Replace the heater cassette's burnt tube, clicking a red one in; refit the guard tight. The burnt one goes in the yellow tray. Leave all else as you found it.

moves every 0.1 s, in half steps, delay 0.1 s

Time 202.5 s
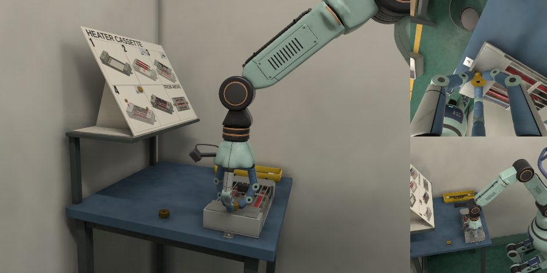C511 R515572415500600499548501588021t500481645i516507645m483510645e585460398

R500498500502620501500
R500496500502620501500
R500496500500610500500
R500498500500570500500
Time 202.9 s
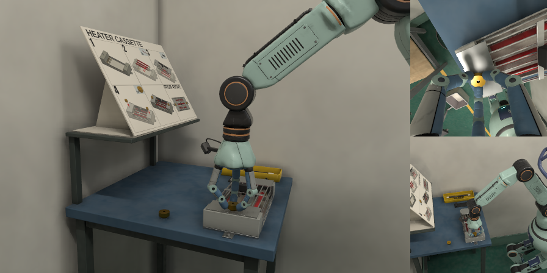C511 R515572415500600500598500518021t500481645i516508645m483510646e585460398

hold
Rt500505498i489498495m510494495
Rt500503499i491499497m508495497
hold
Rm509495496
R501496498
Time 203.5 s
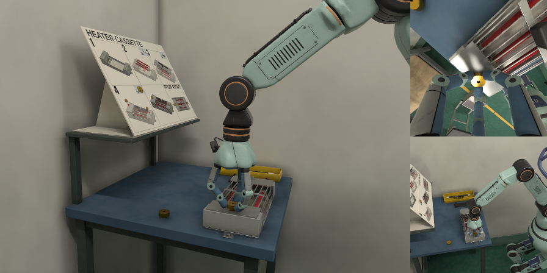C511 R515572415500600500600500498022t500481645i516508646m483510646e585460398

Ri490498496
Rt500504498
Rt500506498i488497495m511494495
Rt500507497i487496494m512494494
Ri486496493m513493493
Rt500503499i493498497m507497497
R500496500500496500500t500499500i500501500m499500500
R500496500500468500500t500497500i502501500m498501500
R501498498500424500500t500496500i504502500m496502500
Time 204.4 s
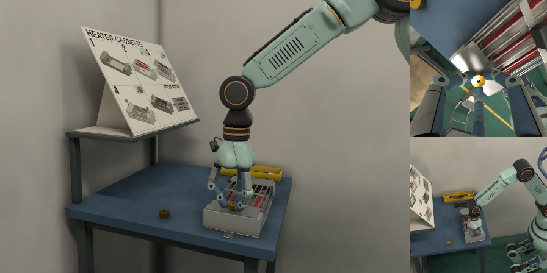C511 R515572415500600500600500502024t500480646i517509646m482510646e585460398

R501500498500392500500t500496500
R500502500500382500500i503502500
R500502500500382500500i503503500m498501500
R500500500500380500500t500498500
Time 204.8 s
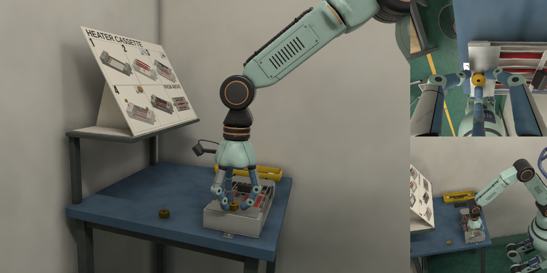C511 R516572415500600500569500572032t500476646i520511646m479512646e585459397

R500500500500382500500t500498501
R500500500500382500500
R500502500498380499500
R500500500498380499500m499501500
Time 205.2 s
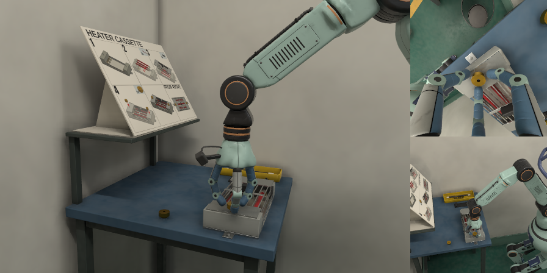C511 R516572415500600500487500599035t500474646i522513646m478513646e585459397

R499500502500382500500
R500500500500382500500
R500500500500382500500
R500500500500382500500
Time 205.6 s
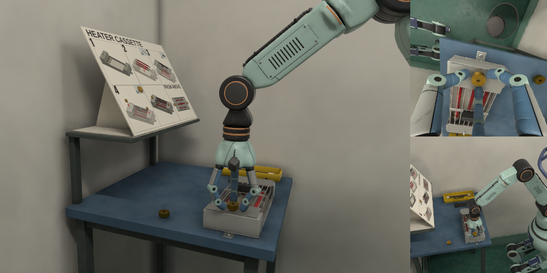C511 R516572415500600500415500553036t500474647i522513646m477513646e585460398

R500500500500380500500
R500500500500380500500
R500500500500382500500
R500500500500380500500
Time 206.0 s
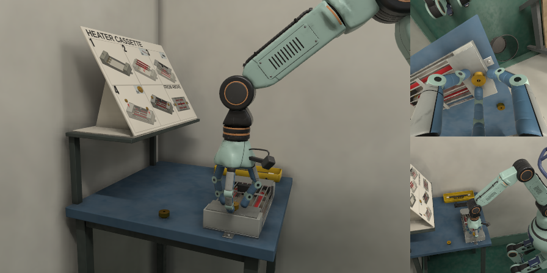C511 R516572415500600500406500467036t500474647i522513646m477513646e585460397

R500500500500382500500
R500500500500382500500
R500500500500380500500
R500500500500380500500
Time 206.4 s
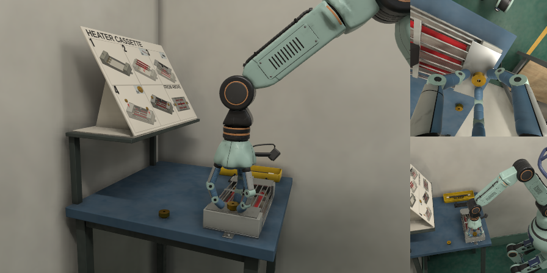C511 R516572415500600500466500406036t500474647i522513646m477514646e585460397

R500500500500382500500
R500500500500382500500
R500500500500384500500t500505500i497498500m508495500
R500500500500384500500
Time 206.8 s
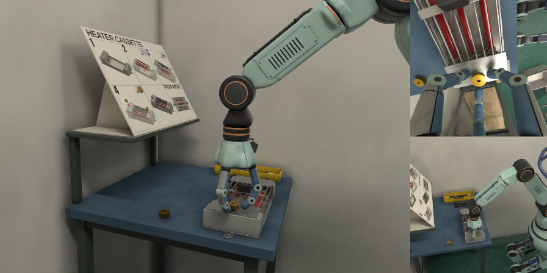C511 R516572415500600500551500414036t500474647i522513646m477513646e585460398

R500500500500404500500t500505500i497498500m504498500
R500500500500450500500t500505500i496498500m503498500
R500500500500508500500m500501500
R500500500500568500500i496498501
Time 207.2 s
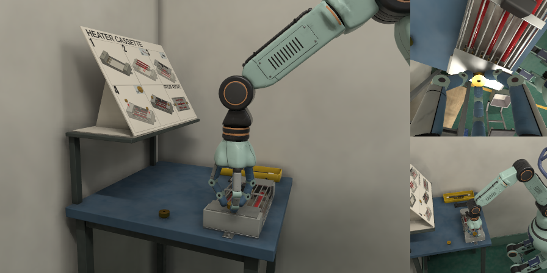C511 R515572415500600500588500452025t500480647i518510646m482510647e585460397

R500500500500606500500t500504498i497498498m505497497
R502500501500618500500t500509496i490495495m512493495
R501500498500616500500t500513493i482493490m518489490
R500500500500618500500t500514493i481492490m519489490
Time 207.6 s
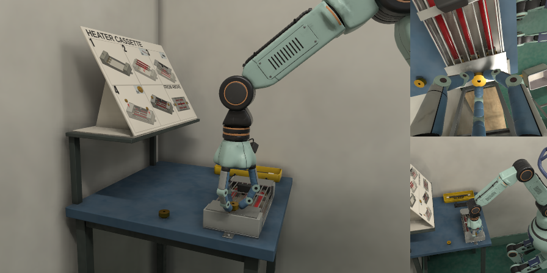C511 R516572415500600500531500405022t500482646i518508646m483510646e585460398

R500498500500618500500i481493490m518489490
R498498499500618500500
R498498499500618500500
R498498499500616500500i481494490m517489490
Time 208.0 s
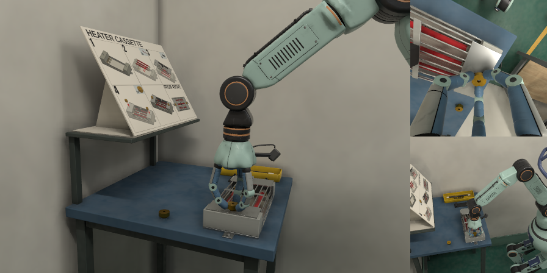C511 R516572415500600500446500416021t500482646i517508646m484510646e585460398

R498498499500616500500
R498498499500618500500
R497498501500618500500
R497498501500616500500
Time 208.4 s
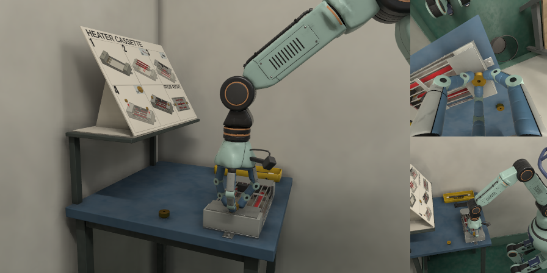C511 R516572415500600500401500488021t500482646i517508646m484510646e585460397

R497498501500618500500
R499498502500618500500
R499498502500618500500i481495491m517489490
R499498502500616500500
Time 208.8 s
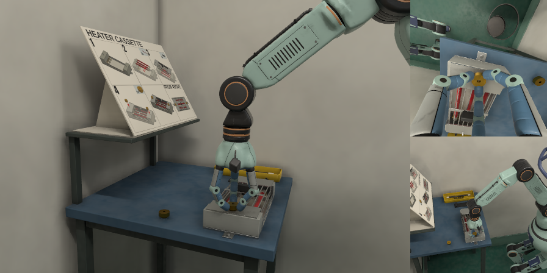C511 R516572415500600500427500569021t500482646i517507645m484510646e585460397

R499498502500616500500
R499498502502616501500i480497491m517488490
R499498502502618501500
R499498502500618500500i478500490m515485490
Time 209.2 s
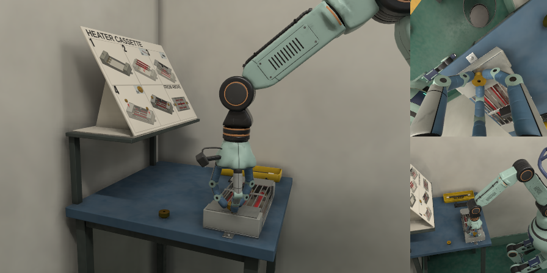C511 R516572415500600500506500600021t500483646i519505646m486513646e585460397

R499498502500618500500i477501490m513482490
R499498502502618501500m510479491
R499498502500592500500i478501490m508477490
R501498498500546500500i480503491m508475489
